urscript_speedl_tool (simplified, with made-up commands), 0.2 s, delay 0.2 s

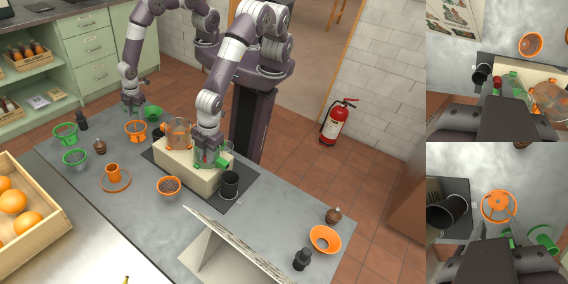R -315 768 984, 1 100 1, -91 1 41, 52. L 9 667 634, 0 100 -2, -77 1 63, 19. Base. Camera 903, 3 68 73, 100 -4 0

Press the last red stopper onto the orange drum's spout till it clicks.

right: speedl(in_tool([0.000, 0.000, 0.000, 0.00, 0.00, 0.00]), a=5)
right: rq_move(113)
left: speedl(in_tool([-0.140, 0.192, -0.002, 0.00, 0.00, 0.00]), a=5)
left: rq_move(253)
set_base([0.000, 0.000, 0.00])
